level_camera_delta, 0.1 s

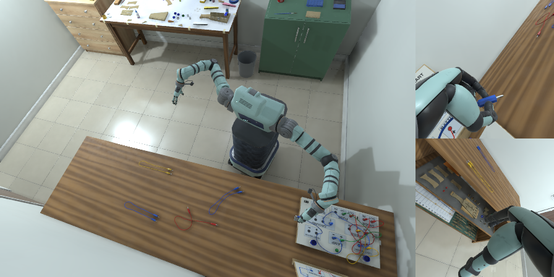R -376 1254 1001, -12 99 9, -56 1 -83, 81, tips 13 -10 103, 18 89 104, 3 90 105. L 342 1293 145, -27 95 -14, 67 29 68, 2, tips 15 -26 90, 16 -45 92, 6 -38 52. Base. Camera 1446, -11 88 46, 99 13 0

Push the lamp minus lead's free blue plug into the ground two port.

R500500500 L547501497481502479498t502481488i505520483m500500500 B500500500
